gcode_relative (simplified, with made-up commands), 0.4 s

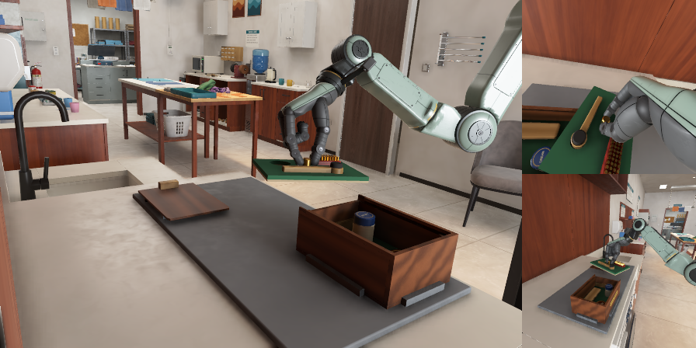R 661 85 171, -2 37 -93, 100 5 0, 4, tips 19 38 148, 22 69 150, 8 54 76, -13 52 68. Base. Camera 886 868 371, -16 -95 -28, -99 16 4

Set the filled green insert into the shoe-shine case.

G91 G1 X-18.3 Y34.0 Z14.8 A1.2 B-0.1 C-15.4 S0.0
